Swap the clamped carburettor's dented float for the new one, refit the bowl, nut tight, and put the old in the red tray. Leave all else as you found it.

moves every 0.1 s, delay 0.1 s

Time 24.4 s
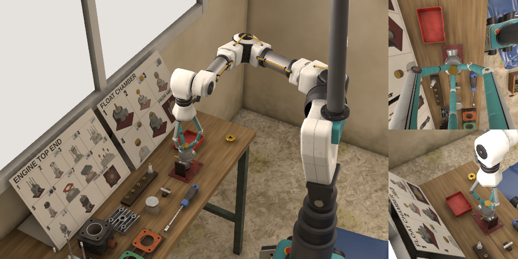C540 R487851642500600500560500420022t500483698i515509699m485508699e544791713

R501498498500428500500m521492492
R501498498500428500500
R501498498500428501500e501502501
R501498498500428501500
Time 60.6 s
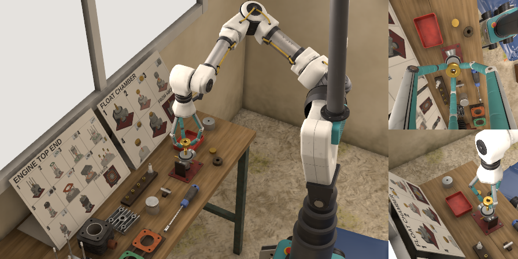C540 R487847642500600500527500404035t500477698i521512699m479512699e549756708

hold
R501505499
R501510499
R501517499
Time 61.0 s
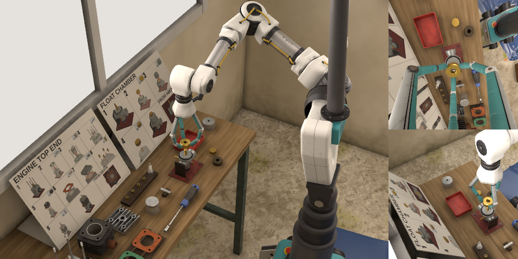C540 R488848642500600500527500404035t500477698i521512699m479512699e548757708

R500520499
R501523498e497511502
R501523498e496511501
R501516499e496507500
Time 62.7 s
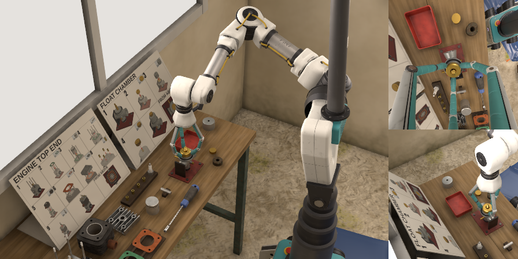C540 R487858642500600500527500404042t500473698i524514699m476514699e547761708

R504473508t500484501i514508501m486508501
R508474519t500482501i515509501m485509501
R515482537t500482501i516509500m484509500e530493526
R520493553t500486500i513507500m487507500
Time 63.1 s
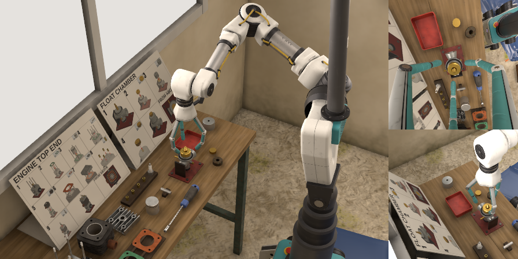C540 R489850646500600500527500404081t500453699i540523700m460524700e552757712

R525505563
R526512566m497502500e548515542
R526518566e548516538
R526521565
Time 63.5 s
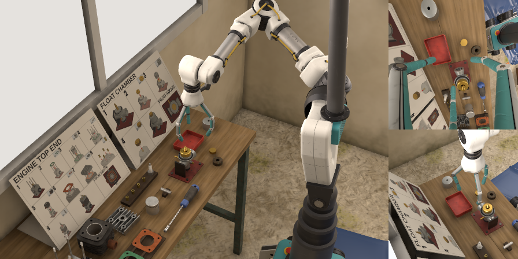C540 R496852667500600500527500404103t500442699i550529700m450529700e568761726

R525524564
R525526563
R524526560e544521523
R522526555
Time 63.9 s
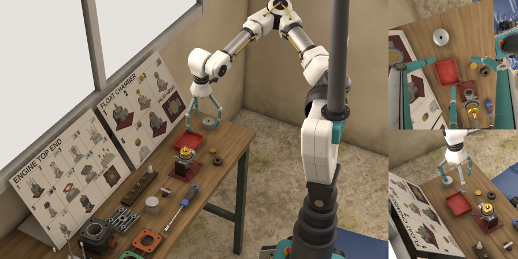C540 R504860689500600499527499404103t500442699i550529700m450529700e583768736

R518523545
R513519533
R508512520
R504506509
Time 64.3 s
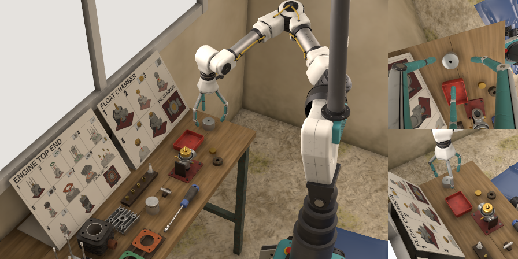C540 R510868704500600499528499404103t500442699i550529700m450529700e592773740

R502502503
R501500500
hold
hold
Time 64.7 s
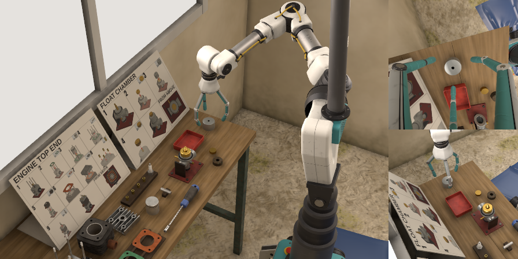C540 R510869706500600500527500404103t500442699i550529700m450529700e592774740

hold
R500504499t500506500i495498500m504497500
R500510499t500511500i491495500m509495500
R500516499t500512500i490494500m510494500
R500517499t500512500i490494500m510494500
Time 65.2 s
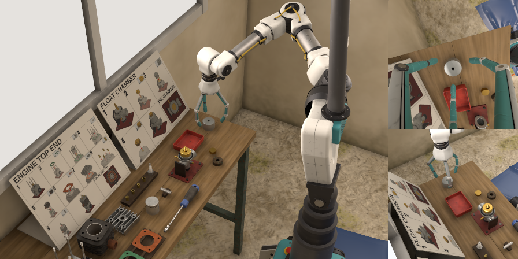C540 R510872706500600500527500404084t500452699i542524700m458525700e592775740

R500514499t500512500i490494500m510494500
R501510499t500512500i489494500m511494500
Rt500512500i489494500m511494500
Rt500501500i495497500m505497500
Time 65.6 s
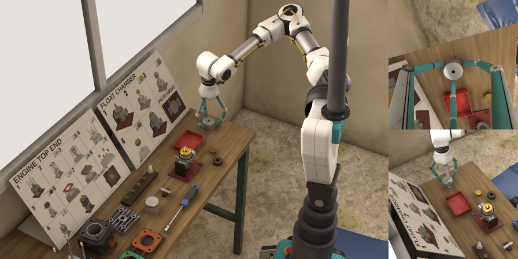C540 R510876706500600500527500404054t500468699i529517700m470517700e591777740

Rt500505499i493496498m507496498
Rt500511497i487493496m513492496
Rt500517496i481489494m520489494
hold
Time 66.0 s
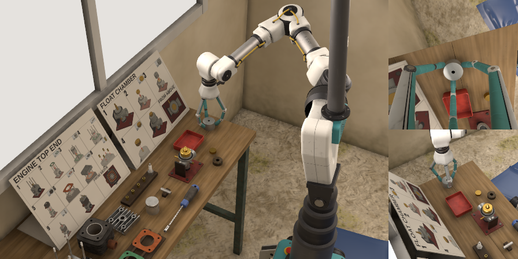C540 R510877706500600500527500404047t500471699i526515699m474515699e591777740

Ri482489495
hold
R500493498
R500483498e501493499
R497470490e498486497
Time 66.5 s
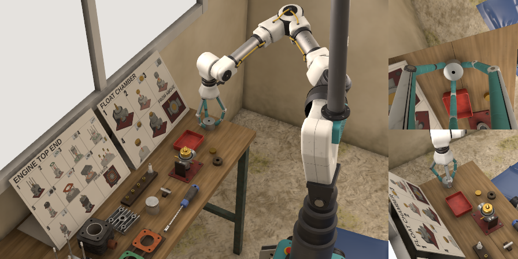C540 R510876706500600500527500404047t500471699i526515699m474516699e591776740

R493459478e492480495
R487454463e483476490
R483455452e472477486
R480460444e463477481
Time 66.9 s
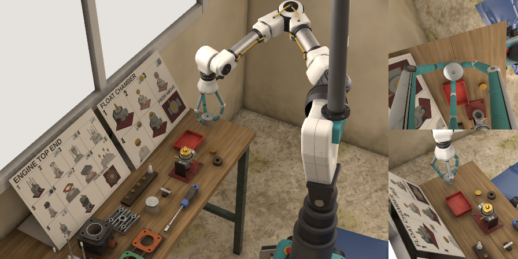C540 R508863699500600500527500404047t500471699i526515699m474516699e586769737

R479465439e461476478
R478469436e457478474
R477472435e457479471
R476475434e456482468
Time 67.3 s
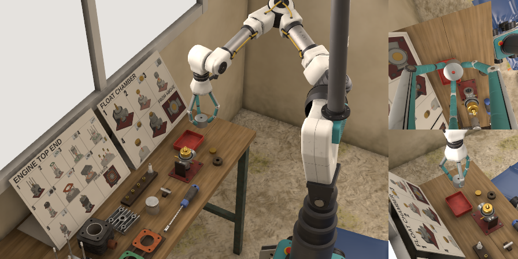C540 R501852679500600501527501404047t500471699i526515699m474516699e572760729

R477477434e456484465
R477480434e458487464
R478484436i481490495e460490463
R481490444e465494466
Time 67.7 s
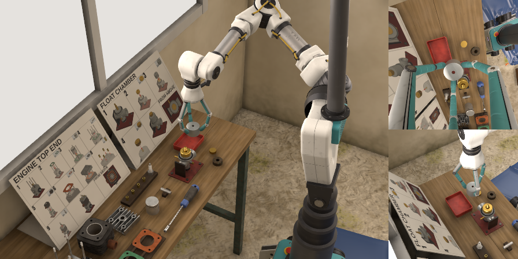C540 R493845657500600501527501404047t500471699i526515699m474516699e557755716

R485496455e473498473
R490500470e482499481
R495501483e491501491
R498501493
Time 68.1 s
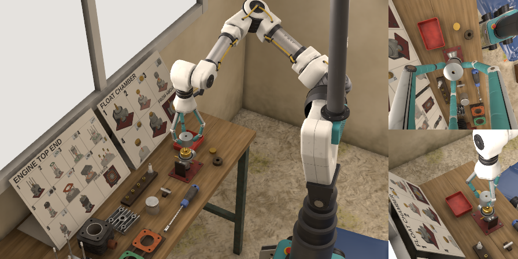C540 R488844643500600500527500404047t500471699i525515699m474515699e550754707

hold
hold
R501499499
hold
hold
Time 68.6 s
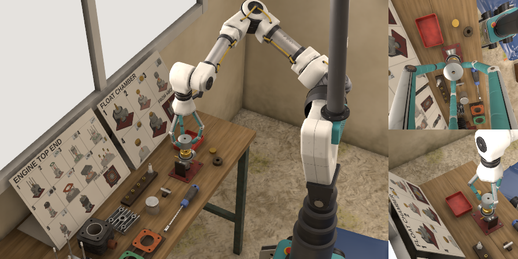C540 R487844642500600500527500404047t500471699i525515699m474515699e549754707

R501507499
R501514499
R501520499
R501519499t500513497m520490494
R501518499
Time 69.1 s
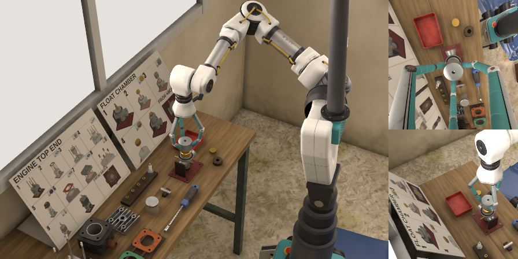C540 R488849642500600500527500404047t500471699i525515699m474515699e548757708

R501517499
R501516499
R501514499e497506500
R501510498
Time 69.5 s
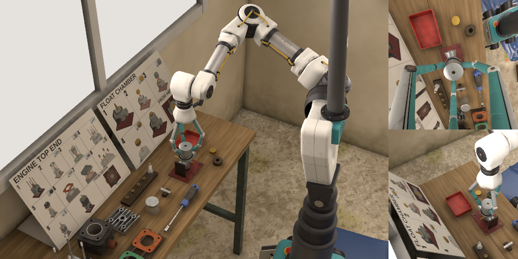C540 R488855642500600500527500404047t500471699i526515699m474516699e547760708

hold
hold
R500500499
hold
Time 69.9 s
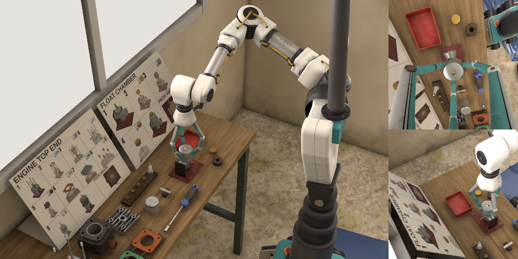C540 R488857642500600500527500404047t500471699i526515699m474516699e547760708

hold
Rt500507499i490495498m510495498
Rt500499500i499500500m500500501
Ri501500500m499500500
Rt500498500i501501500m499501500
Rt500498500i501501500m499501500
R501498499t500498500i502501500m498501500
R501490499t500492500i507504500m493504500
R502480500t500487501i512506500m488506500
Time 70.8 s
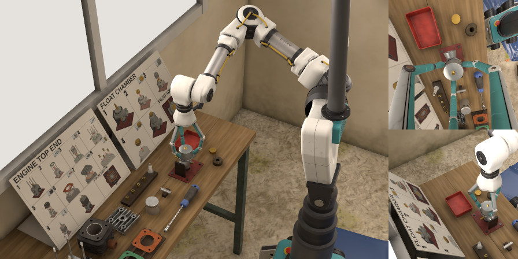C540 R488857642500600500527500404057t500466699i530518699m470518699e547760708

R506470504500498500500
R513468509500497500500t500494500
R525472521500494500500t500498500e528489522
R536482532500492500500e539493532
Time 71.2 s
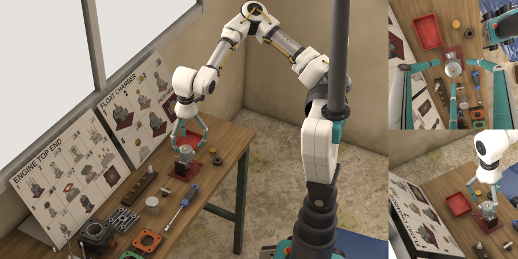C540 R491847645500600500530500405079t500454699i540523699m460523699e552756711

R544498540500490500500e546503540
R547513542500489500500e545512539
R544531538500489499500e541521537
R537543531500489499500
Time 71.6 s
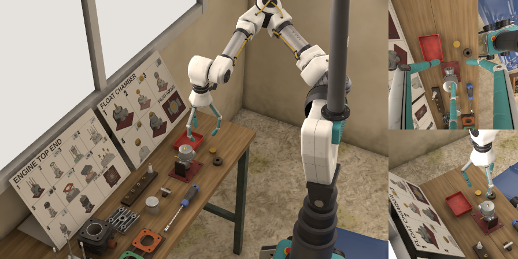C540 R505850659499600500542500409079t500454700i540523699m460523699e567758725

R528552522501490499500
R519554515501490500500
R511548507501492500500
R506538503500495500500e499522505
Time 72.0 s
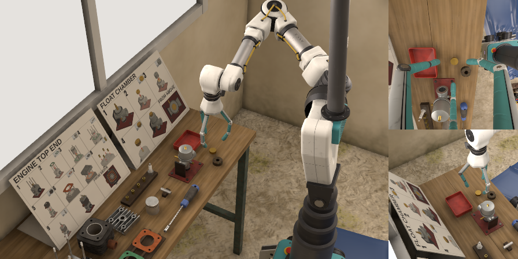C540 R513867666500600500552500414079t500454700i540523699m460523699e572768731

R503524500e498513502
R502512499e500505501
R501504499
hold
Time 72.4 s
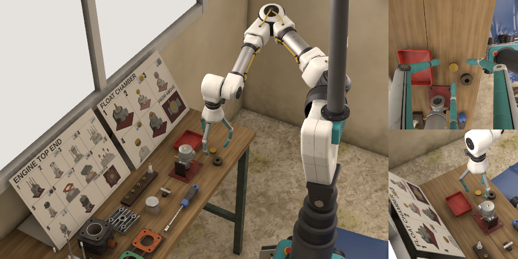C540 R514874666500600500553500415079t500454700i540523699m460523699e571771731

hold
hold
hold
R501503498t500506500i495498500m505497500
R501508498t500511500i490495500m510494500
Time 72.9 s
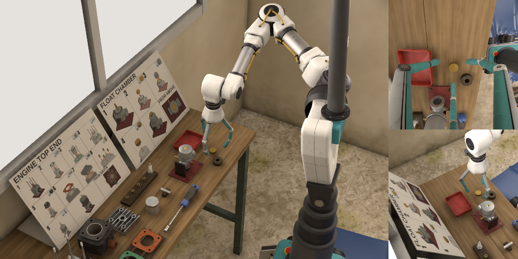C540 R514874666500600500553500415077t500455700i539522699m461523700e571771731

R501512498t500512500i490494500m510494500
R501513498t500512500i490494500m510494500
R501511498t500512500i490494500m510494500
R501507499t500512500i490494500m511494500
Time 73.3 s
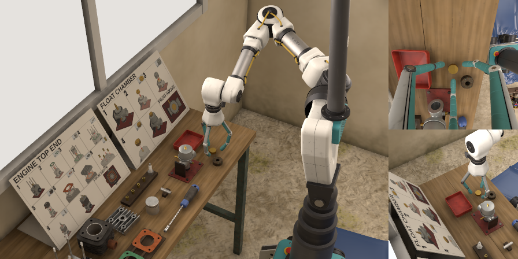C540 R514878666500600500553500415045t500472700i526515699m474515700e570773731

Rt500512500i490494500m511494500
Rt500505500i491495500m504497500
Rt500505500i496498500m504497500
Rt500502499m502498499
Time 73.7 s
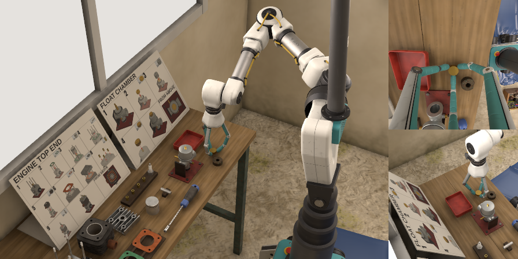C540 R514879666500600500553500415026t500481700i517509700m482510700e570774731

Rt500509497i492495497m511494496
Rt500514495i484491494m518490493
Rt500512496i485491494m516491494
hold
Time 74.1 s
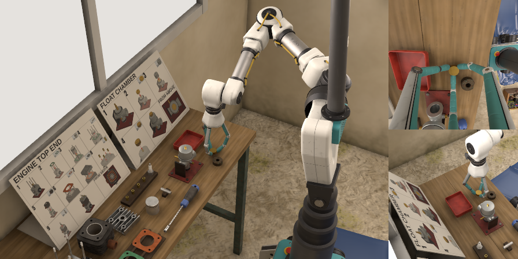C540 R514879666500600500553500415023t500484699i516509700m484509699e570774731

R500493498500499500500m515492495
R500483498500498500500
R497467496500490500500
R492452492500476500500
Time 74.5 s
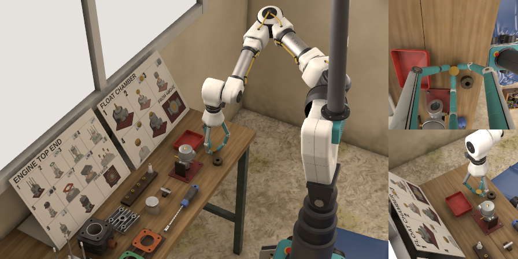C540 R514875666500600500556500417023t500484699i516509699m484509699e570772731

R485444485500462500500e495470488
R477443477501453500500
R470448470501450500500
R464454465500449500500t500512497i482491493m517491494
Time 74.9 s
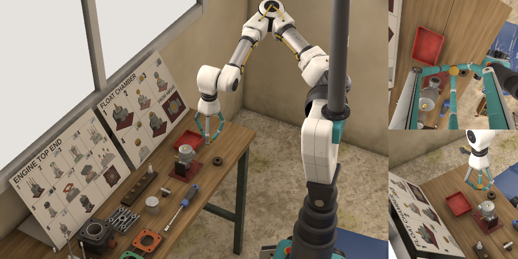C540 R507857660500600500588500452023t500484699i516509699m484509699e566762726

R460462462500450499500t500513496i480490492m519490493e465488470
R457470460500452500500t500515495i478489491m521489492e461493466
R460481462500458500500i478488491m522489492e462498466
R467492469500469500500
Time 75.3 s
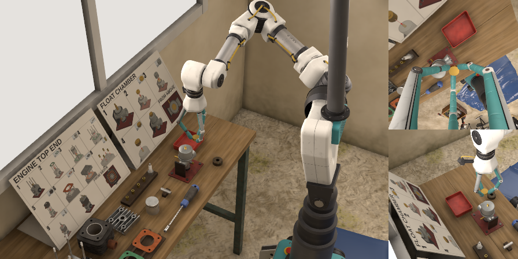C540 R493847648500600500600500505022t500485698i516510699m484509699e553759714

R478500478500481500500
R488502488t500509498i485491494m516493495
R496501495
R500500498i484491494
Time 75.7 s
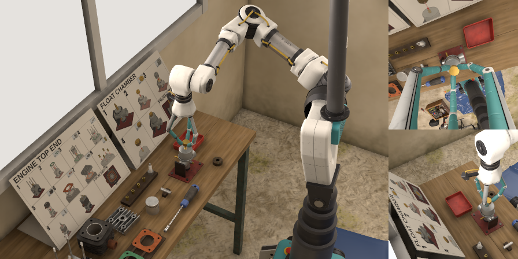C540 R487847642501600500598499522023t500484699i516509699m484509699e548761709

R501500499500500501500t500510497i484492494m516493495
hold
hold
hold
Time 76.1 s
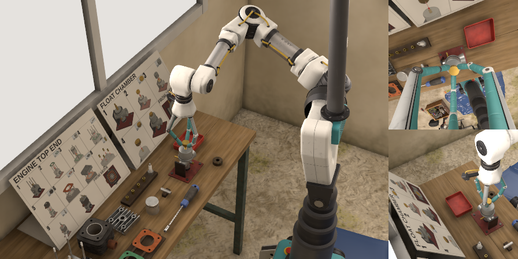C540 R487847642500600500598500522023t500484699i516509699m484510699e548761710

R500501498
R499504498
R499507498
R499508498
R500506498i483493494
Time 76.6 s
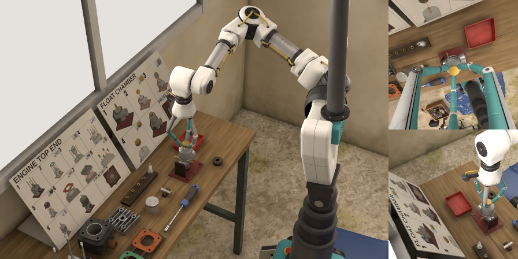C540 R487849642500600500598500522023t500484699i516509699m484510699e547762709

hold
hold
R501500499
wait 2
R501500499500522500500e501496499
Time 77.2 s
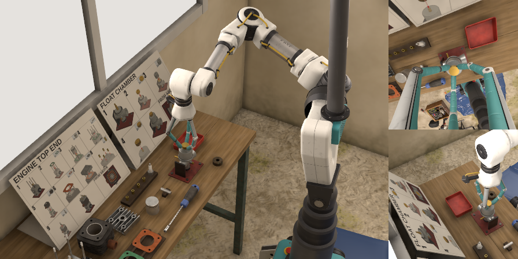C540 R487850642500600500598500522023t500484699i516509699m484510699e547762709

R501500499500544500500i482492493m517492494
R501500499500561500500t500512496i480492492m519490493e501489496
R501500498500567500500i478493492m519488492
R501500498500568500500t500514495i476492491m521487491e503486496
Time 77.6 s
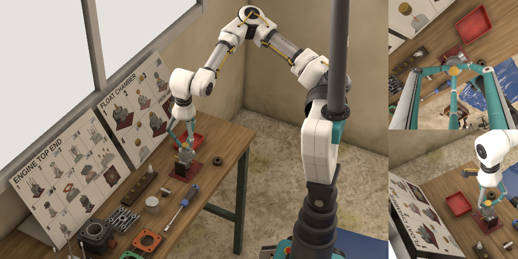C540 R487850642500600500597500475022t500484699i517508699m485511699e548759708

R501500498500569500500m520487492
R501499498500569500500i476493491e502484493
R501499498500569500500
R500499497500569500500e502484492
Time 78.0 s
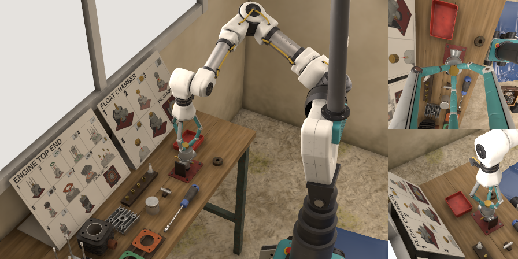C540 R487850642500600500550500414022t500484699i516508699m485510699e548754706

R500499497500569500500
R500499497500569500500e502484491
R500499497500569500500i475494491
R500499498500569500500e503481489
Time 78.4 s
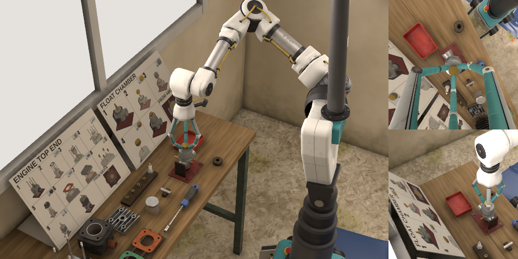C540 R488851642500600500474500404022t500484699i516508699m485509699e549749703

R499499498500568500500
R499499498500568501500
R499499498501569501500e502481485
R499499498501569500500
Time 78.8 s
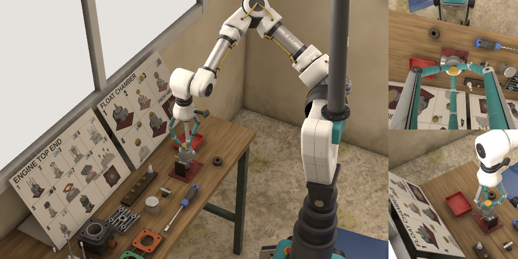C540 R488851642500600500413500450022t500484699i516508698m484509699e550742699

R499499498500569500500e502479481
R499499499500569501500
R499499500500569501500i477494492e504477478
R499499500500569501500
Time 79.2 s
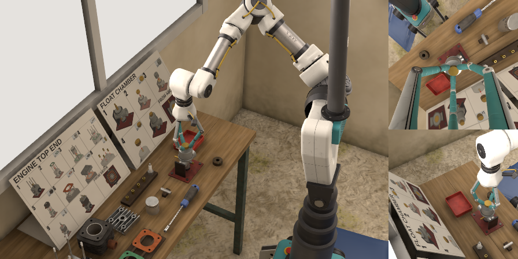C540 R488851642500600500404500527022t500484699i515509698m484509699e551735692

R499499500500569500500e503478474
R500499500500569500500e502486482
R500499500500569500500e501493491
R500500500501569500500e500497495
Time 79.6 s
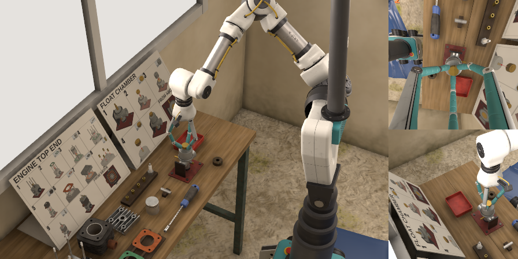C540 R488851642500600500452500587022t500484699i515509698m484509699e552729685

R501499501501565500500
R501499500501547500500
hold
hold
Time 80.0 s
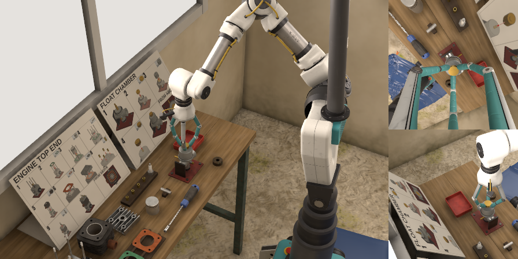C540 R487851642500600500516500599022t500484699i515509698m484509699e552727682

hold
Rm522490492
R501499500500500500500
R502500500500499500500t500507498i488497496m511495496
R502500500500497500500t500499500i499500500m500499500
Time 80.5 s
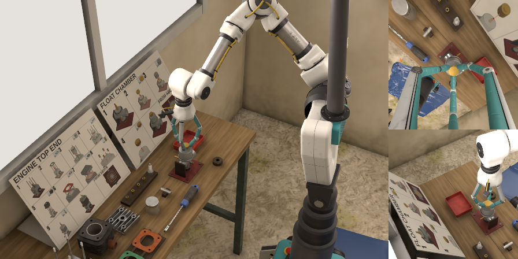C540 R487851642500600500521500598022t500484699i515509698m484509699e552727682

R502500500500485500500i501500500m499500500
R501499500500464500500t500499500i501501500m499501500e497512516
R501499500500446500500t500499500i501502500m498502500
R500499499500436500500t500498500i502502500m498502500
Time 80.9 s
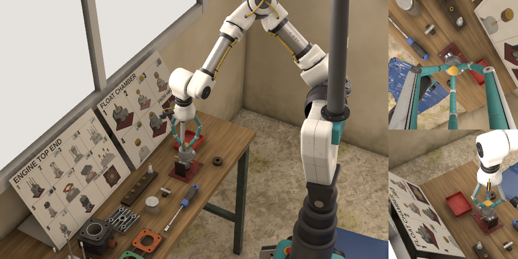C540 R487851642500600500498500600026t500481699i517510699m482510699e552729686

R501499499500433500500t500494500i504502500m496502500e496525527
R500499499500432500500t500494500
R500499498500431500500t500496500m498501500e496524522
R500499498500431500500
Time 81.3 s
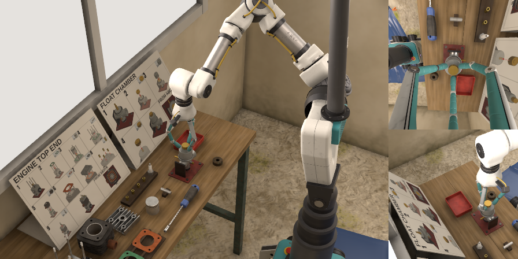C540 R488851642501600500429500570037t500475699i521512699m478512699e551737695

R500499499500432500500i501501501e497522519
R501499499500432500500
R500499499500432500500e498521516
R501499498500431500500
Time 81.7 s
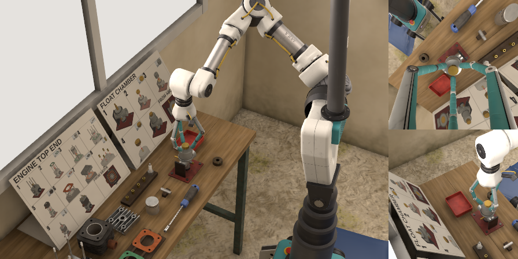C540 R488851642500600500400500499038t500474699i522513700m478512699e550744701

R500499499500431500500e498521514
R500499499500431500500
R501499498500432500500e498517510
R501499498500432500500
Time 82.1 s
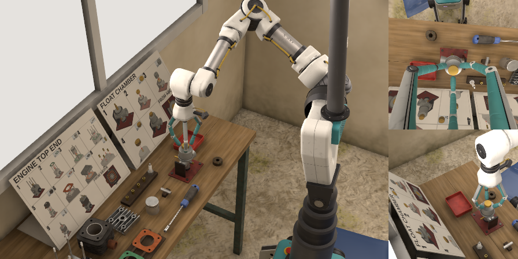C540 R487851642500600500430500428038t500474699i522513700m478512699e549751705

R501499498500432500500e498516508
R501499499500431500500
R500499499500431500500e498516507
R501499499500431500500
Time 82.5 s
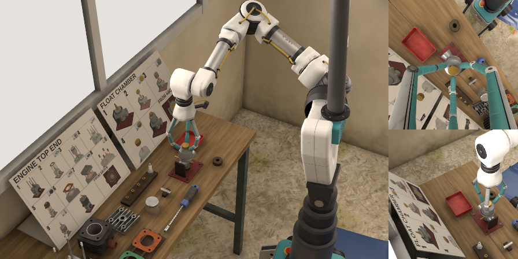C540 R488851642500600500502500400038t500474699i522513700m478512699e548756708

R500498499500432500500e500514507
R501499499500432500500
R500499499500432500500e498512505
R501499498500431500500
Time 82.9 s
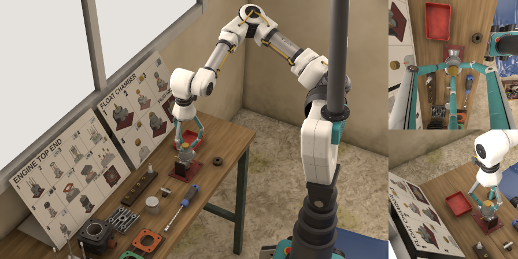C540 R487851642500600499572499431038t500474699i522513700m478512699e548761709

R500498498500431501500
R501499498500431501500e498513503
R501499499500431500500
R501499499500431500500e500510504
